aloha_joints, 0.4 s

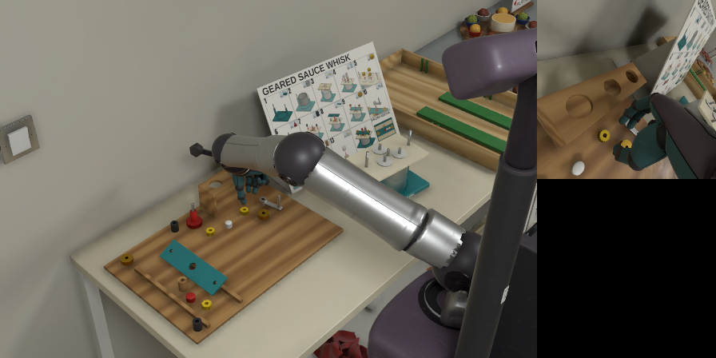R joints -22 65 -36 64 -3 47 76, 700 -51 78, -5 2 -100, 39 -92 -4, 34, tips 15 23 124, 24 71 126, 6 71 125, -9 40 66, -21 39 59. Torso joints 719. Base. Camera -365 906 1248, 57 -55 -62, -70 -71 -1
[-0.391, 1.142, -0.627, 1.123, -0.045, 0.823, 1.328, 0.35, 0.015, 0.023, 0.124, 0.024, 0.071, 0.126, 0.006, 0.071, 0.125, -0.009, 0.040, 0.066, -0.021, 0.039, 0.059, 0.719, 0.000, 0.000, 0.000]

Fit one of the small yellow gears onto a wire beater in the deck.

[-0.413, 1.237, -0.674, 1.029, -0.020, 0.897, 1.499, 0.36, 0.015, 0.022, 0.124, 0.024, 0.071, 0.125, 0.006, 0.072, 0.125, -0.010, 0.040, 0.065, -0.021, 0.039, 0.059, 0.719, 0.000, 0.000, 0.000]
